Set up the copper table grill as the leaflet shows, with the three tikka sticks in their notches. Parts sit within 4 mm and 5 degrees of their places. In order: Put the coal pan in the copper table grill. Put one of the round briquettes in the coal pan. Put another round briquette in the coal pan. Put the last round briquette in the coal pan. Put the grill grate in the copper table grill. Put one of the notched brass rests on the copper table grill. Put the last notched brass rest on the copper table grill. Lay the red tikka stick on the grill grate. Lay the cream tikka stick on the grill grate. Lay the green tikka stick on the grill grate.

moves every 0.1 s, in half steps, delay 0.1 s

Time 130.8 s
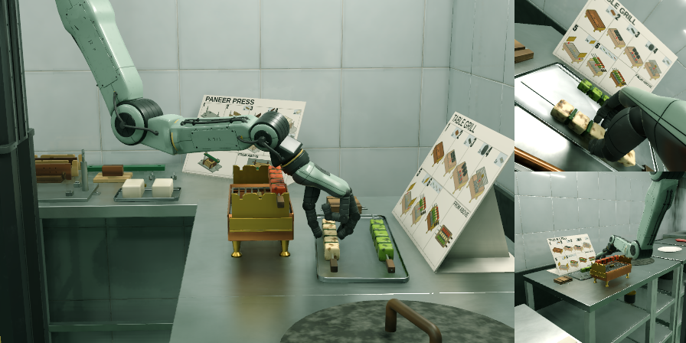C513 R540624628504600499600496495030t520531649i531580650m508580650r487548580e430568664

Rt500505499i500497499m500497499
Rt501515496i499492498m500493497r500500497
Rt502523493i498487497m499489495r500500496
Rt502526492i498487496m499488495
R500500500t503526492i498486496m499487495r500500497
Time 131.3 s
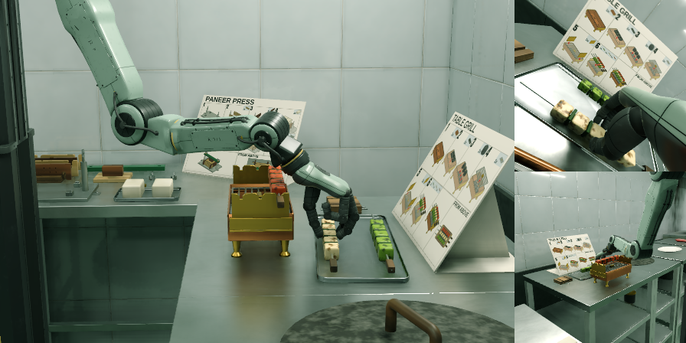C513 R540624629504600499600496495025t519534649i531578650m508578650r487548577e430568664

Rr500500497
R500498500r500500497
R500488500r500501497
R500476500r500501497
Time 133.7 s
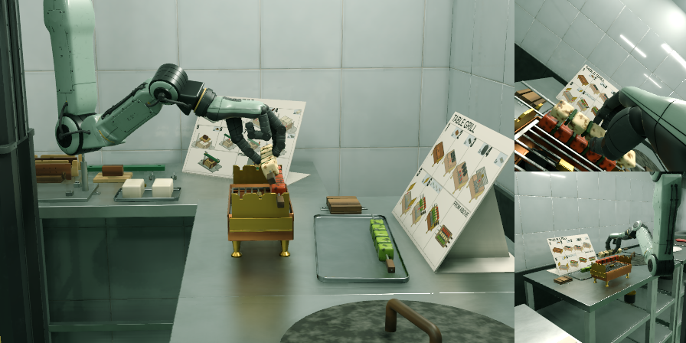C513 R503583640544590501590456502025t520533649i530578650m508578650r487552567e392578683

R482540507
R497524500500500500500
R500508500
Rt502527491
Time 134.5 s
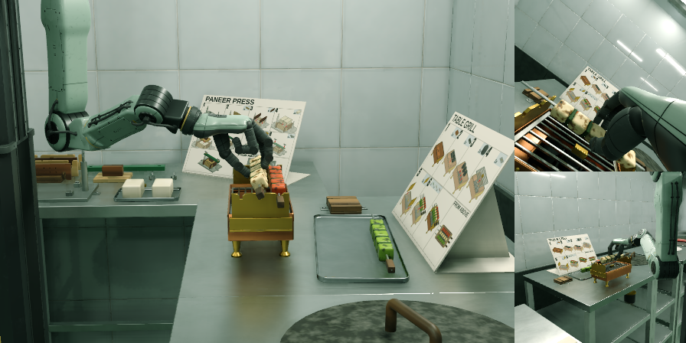C513 R499590642548588502588452502025t519533649i530578650m508578650r487552567e383578691

R500520503497500500500
R499522504
R499518501
hold
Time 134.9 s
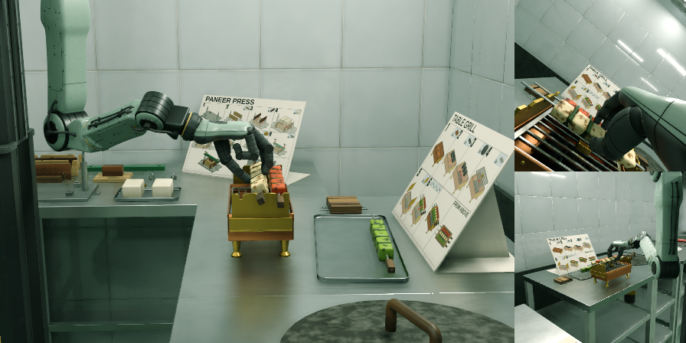C513 R499594642548588501588452503025t519534649i530578650m508578650r487552567e382577691

R499502499
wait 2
R500500500t501520494i499490497m500491497
Rt500507498i500496499m500497499
Rt500499500i500501500m500501500
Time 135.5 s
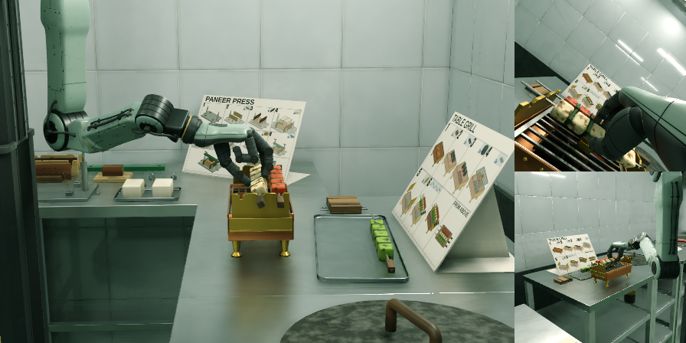C513 R499595642548588501588452503026t519533649i531578650m508578650r487552567e382577692

hold
Ri500501500m500501500
Rt500500499i500501500
Rt500498500i500503500m500503500
Rt500496500i500504500m500505500r500498504
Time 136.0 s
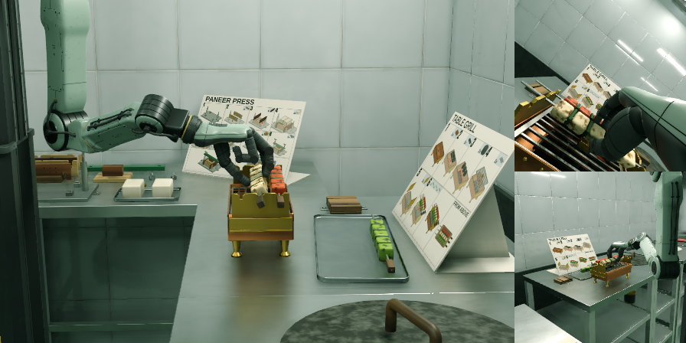C513 R499595642548588501588452503030t519531649i531580650m508580650r487552567e382577692

Rt500497500m500503499r500498506
Rt500499500r500499506
R500498500r500499507
R503490500r500499506
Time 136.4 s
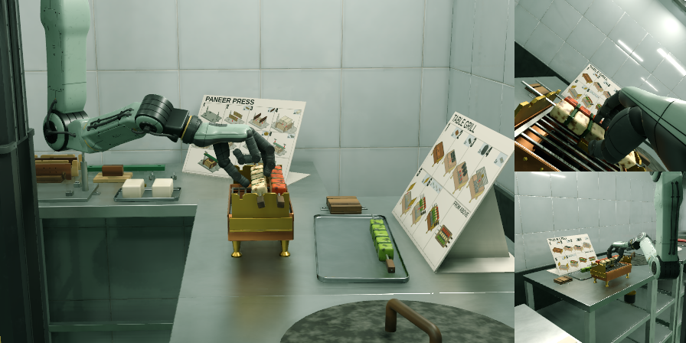C513 R499595642548588501588452503036t519528649i531584650m508584649r487550573e382577692

R507482501i500500499r500498505
R507478501
R504478501
R503472500
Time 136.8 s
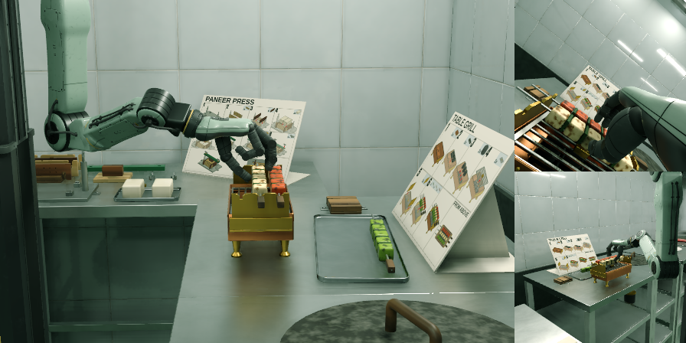C513 R500591642548588501588452503036t519528649i531584649m508584649r487548579e383578691

R501468499i500500501
R500480500
hold
hold
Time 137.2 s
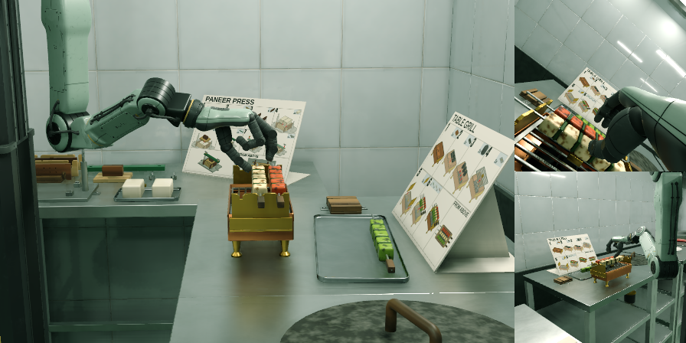C513 R500587642548588501588452503036t519528649i531584650m508584649r487548579e384578689

R508488500497500500500
R521474499496500501500
R550472496490502507500
R575480493487506513500
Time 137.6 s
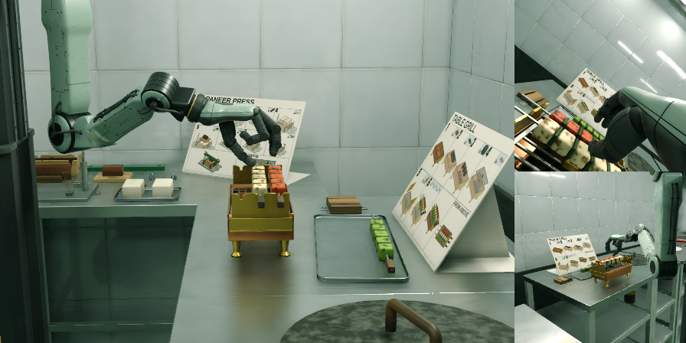C513 R503583642547588498588453504036t519528649i531584650m508584649r487548579e386578687

R592498490490506516500
R598518485493506516500
R595530482499506516500
R592536482501504516500
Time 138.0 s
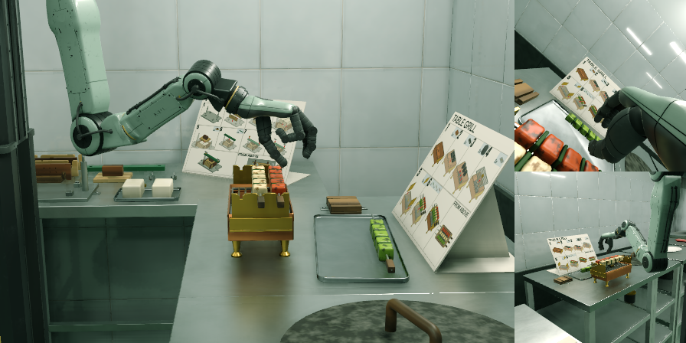C513 R523585639536593490593464502036t519528649i531584650m508584649r487548579e403577677

R589542479503504517500
R588546477504504516500
R586548479504504516500
R583548479504504516500
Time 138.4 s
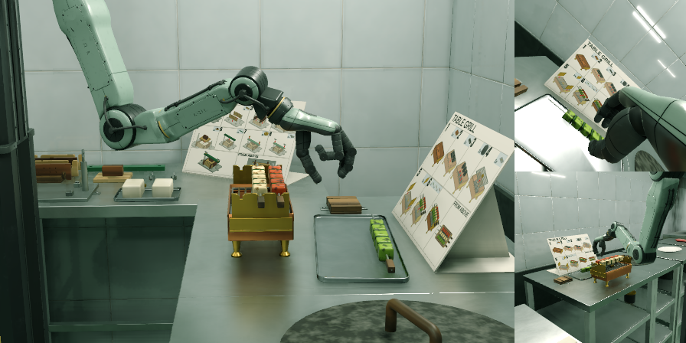C513 R542594634523597493597477499036t519528649i531584650m508584649r487548579e423572669

R575544482506502514500
R568542483506502511500
R564538482504502510500
R557536483504502510500
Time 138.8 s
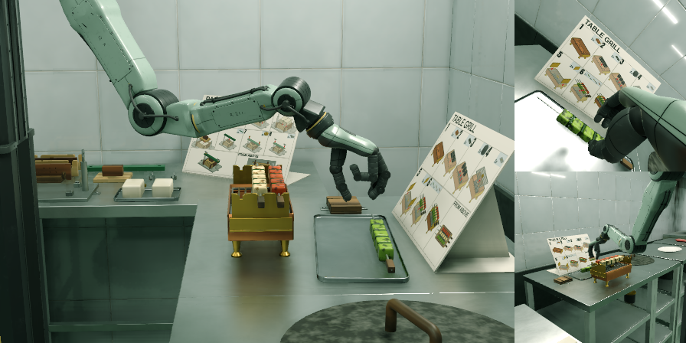C513 R558604630511599497599489496036t519528649i531584650m508584649r487548579e441563662

R551536486503502508500
R538534490501502507500
R523530494501502504500
R508520497
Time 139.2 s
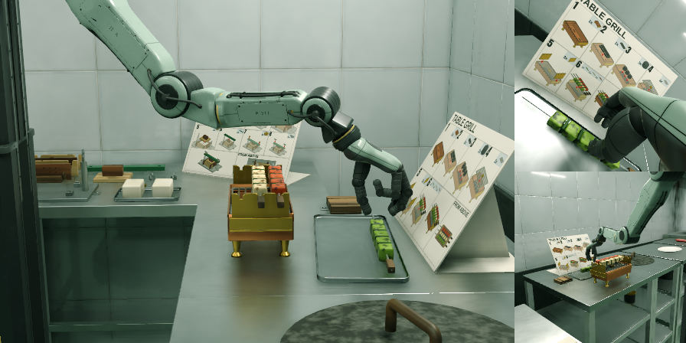C513 R568612627504600499600496495036t519528649i531584650m508584649r487548579e455552657

R501510499
hold
hold
R499512499
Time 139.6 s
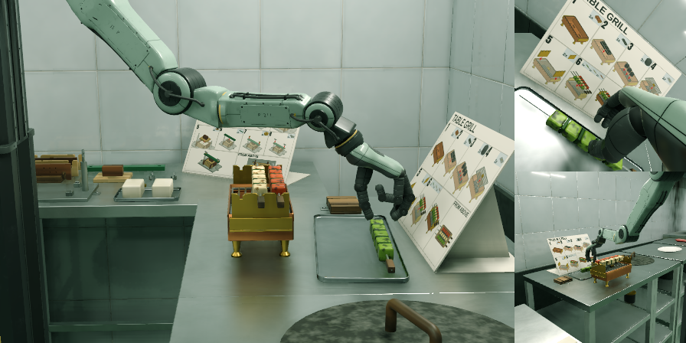C513 R569613627504600499600496495036t519528649i531584650m508584649r487548579e457550656

R499524499
R499534499
R499538499
R499536499
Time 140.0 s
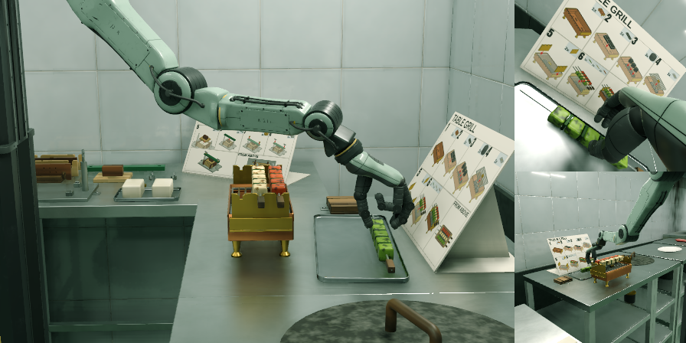C513 R568619627504600500600496495036t519528649i531584650m508584649r487548579e457549656

R499526499
R497514500
R499504501
hold
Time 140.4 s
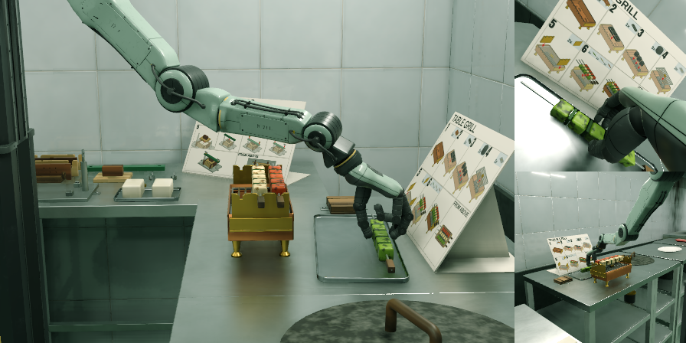C513 R568624627504600500600496495036t519528649i531584650m508584649r487548579e458548656

hold
Rt500502500i500497500m500499501
Rt500505500i500494500m500496501
Rt500505500i500494500m500495500
Rt500505500i500493500m500494500
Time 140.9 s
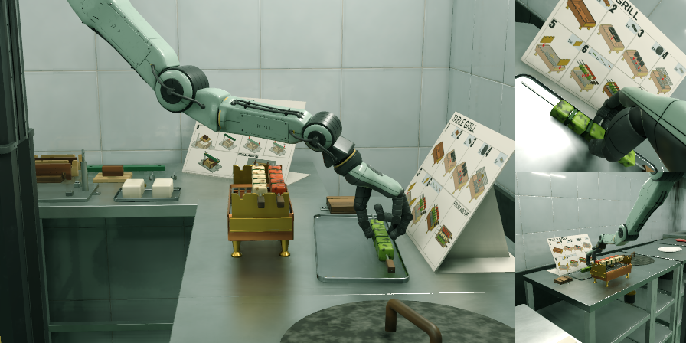C513 R568624627504600499600496495030t519532649i531580651m508581650r487548579e458548656

Rt500500499i500499500m500498500
Rt501510498i499494498m500496498r500501499
Rt502520494i498490496m500492496r500500497
Rt503527492i498486496m500489495r500500496
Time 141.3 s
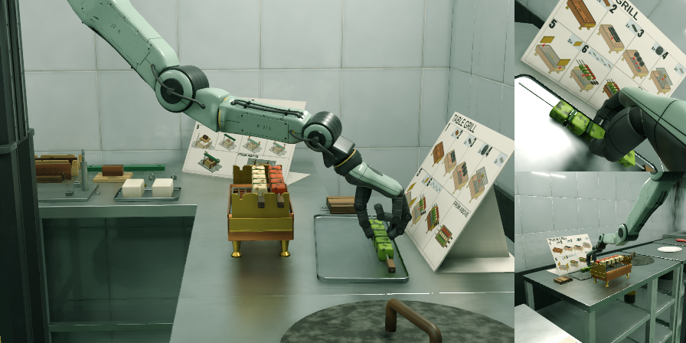C513 R568624627504600499600496495027t519532649i531578650m508579650r487549579e458548656

hold
Rm499489496r500500497
R500496500r500500497
R500488500r500500497
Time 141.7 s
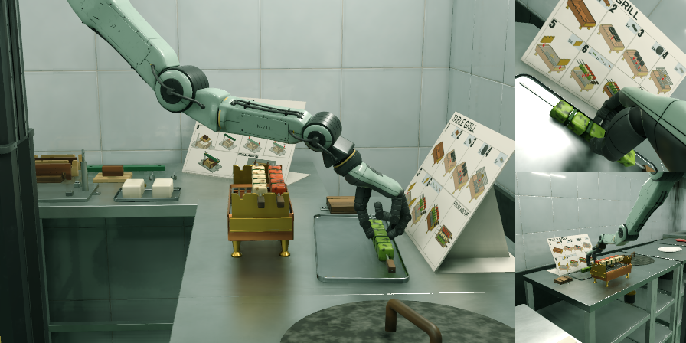C513 R568624627504600500600496495025t519533648i531578650m508578650r487548574e458548656

R500474500r500501497
R500460500r500501497
R500452500
R500458500r500501497
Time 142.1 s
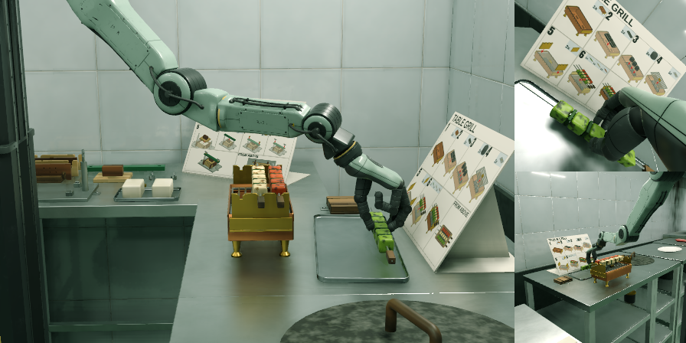C513 R568618627504600499600496494025t519533648i531578650m508578650r487549570e457550656

R500470500
R500484500
Rr500502499
hold
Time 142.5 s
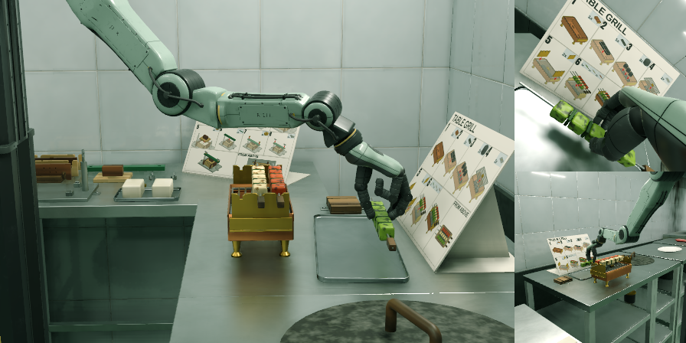C513 R568613627504600499600496494025t519533648i531578650m508578650r487550568e456550656

hold
R500482500
R500464500
R500448500
R499440501
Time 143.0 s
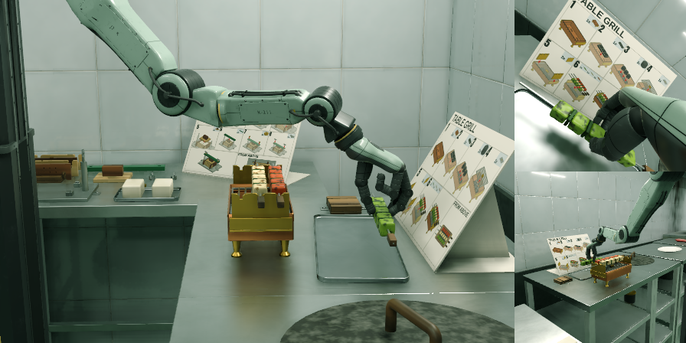C513 R569609627504600499600496494025t519533648i531578650m508578650r487552567e456550656

R499446501
R500462500
R500480500
hold
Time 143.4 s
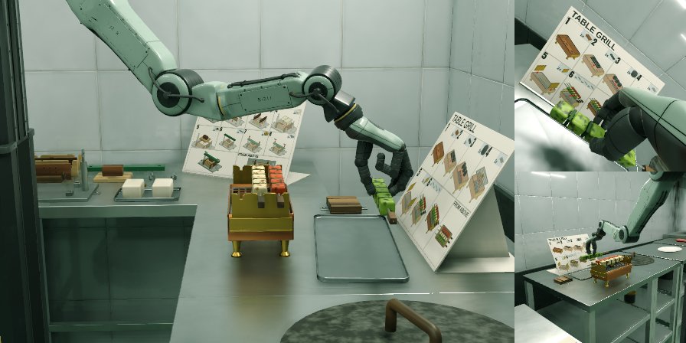C513 R568599627505600499600495494025t519533648i531578650m508578650r487552567e456550656

hold
B499500500
B492500500
B480500500
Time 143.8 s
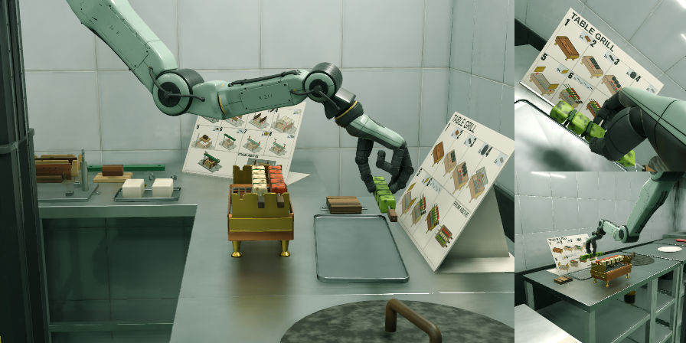C513 R568598627504600500600496494025t519533648i531578650m508578650r487552567e456550656

B467500500
B457500500
B451500500
B451500500
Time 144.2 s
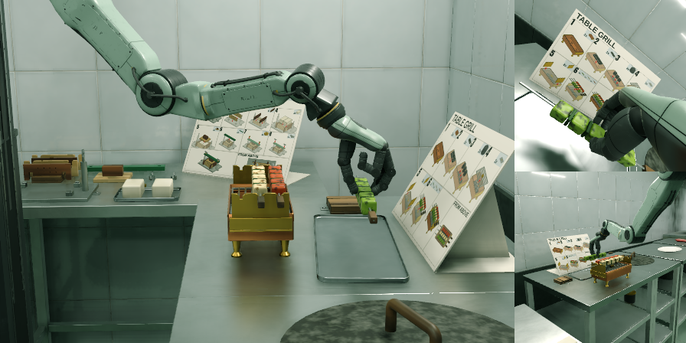C513 R556598626504600500600496494025t519533648i531578650m508578650r487552567e443550656

B456500500
B465500499
B477500499
hold
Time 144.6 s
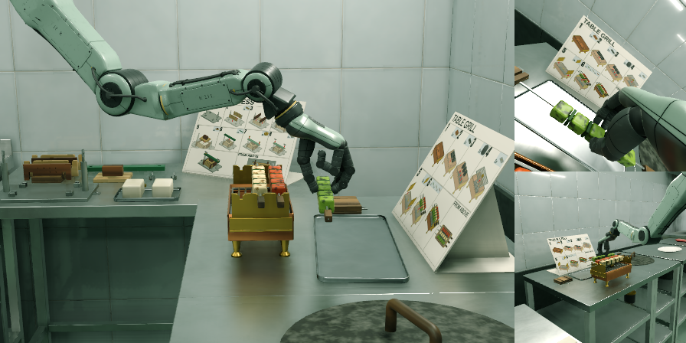C513 R535597625505600500600495494025t519533648i531578650m508578650r487552567e424550654

hold
hold
hold
hold
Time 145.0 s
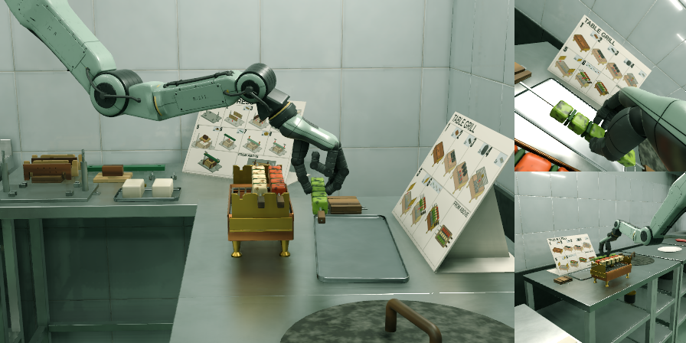C513 R534598624504600499600496494025t519533648i531578650m508578650r487552567e421550654

hold
hold
hold
R503498500
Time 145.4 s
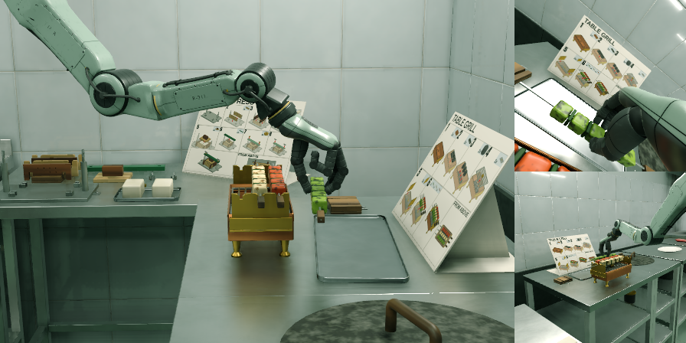C513 R533598624504600499600496494025t519533648i531578650m508578650r487552567e422550654

R500480500
R496456501
R482432507500500494500
R467420513500498492500
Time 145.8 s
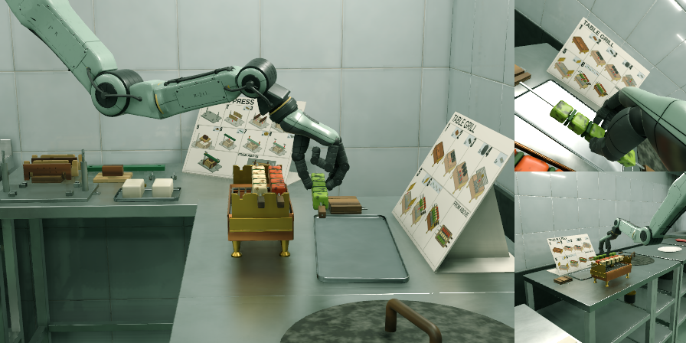C513 R534594624504600499600496494025t519533648i531578650m508578650r487552567e422550654

R449436517499498487500
R438458523500496483500
R428474527501496482500
R419482527501496479500
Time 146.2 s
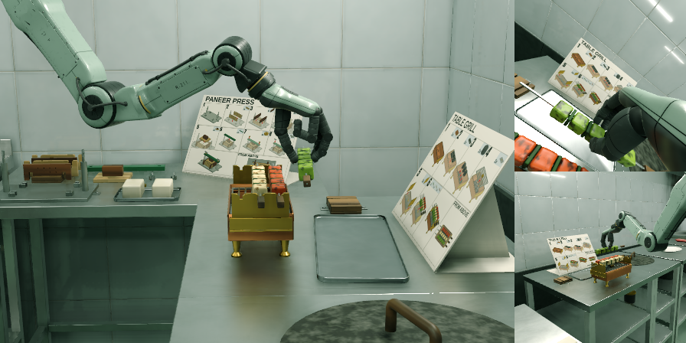C513 R524580628515599499599485496025t519533648i531578650m508578650r487552567e412559657

R411492532501496476500
R409504534500496475500
R411516532500494475500
R415530531503494477500
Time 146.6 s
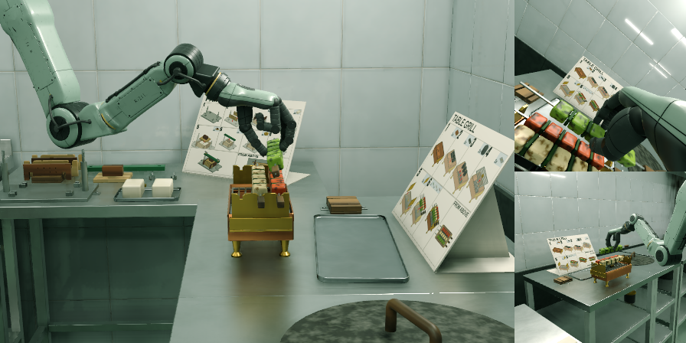C513 R506578635533594499594467499025t519533648i531577650m508578650r487552567e389571665

R422544527503496480500
R441550520501498484500
R467546510501500490500
R489534506
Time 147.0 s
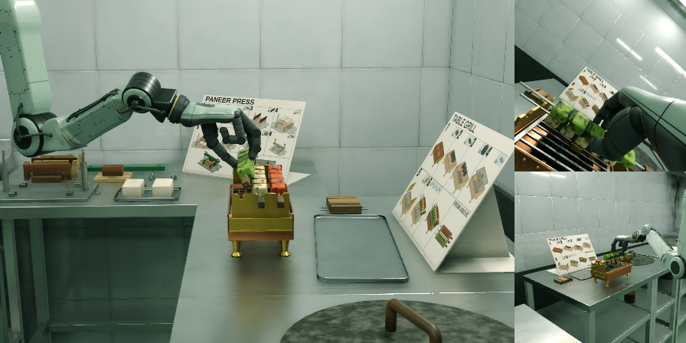C513 R491586641548588501588452501025t519533648i531577650m508578650r487552567e366578676

R499516501
hold
hold
R497498500t502525492i498486495m500490496
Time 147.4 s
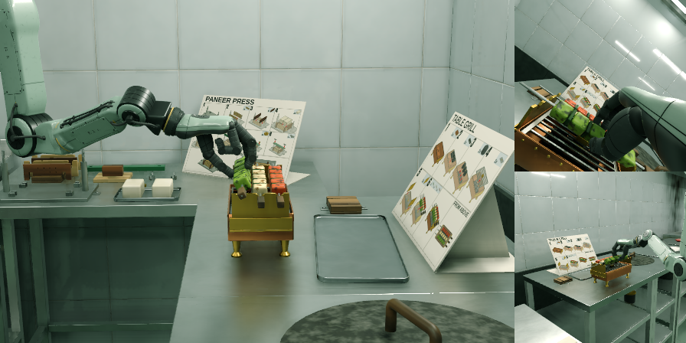C513 R490590642549587501587451501025t519533648i531577650m508578650r487552567e363578677

hold
hold
R497508500499498499500
R496518501
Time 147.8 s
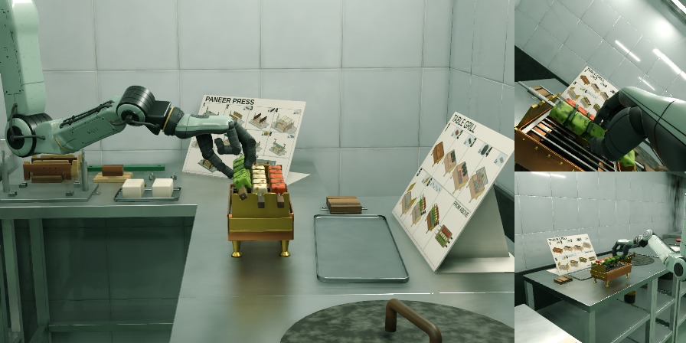C513 R489590642549587501587451501025t519533648i530577650m508578650r487552567e363578677

R496522501
R497518500
R497512500
hold
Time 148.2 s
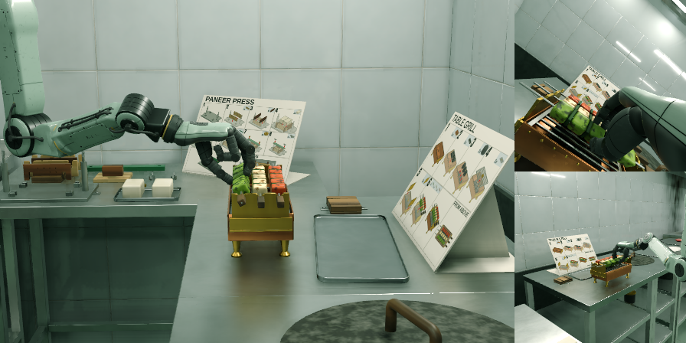C513 R489595642549587501587451502025t519533648i530577650m508578650r487552567e362578678

hold
R500500500t501520494i499489497m500492497
Rt500508498i500496499m500497499
Rt500499500i500501500m500501500
hold
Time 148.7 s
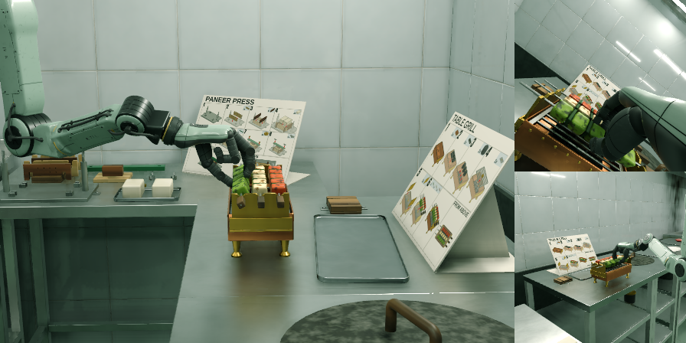C513 R489595642549587501587451502026t519533648i531578650m508578650r487552567e362578678

hold
Rt500499500i500501500m500501500
Rt500498500i500503500m500503500
Rt500497500i500504500m500504500
Rm500502500r500500501
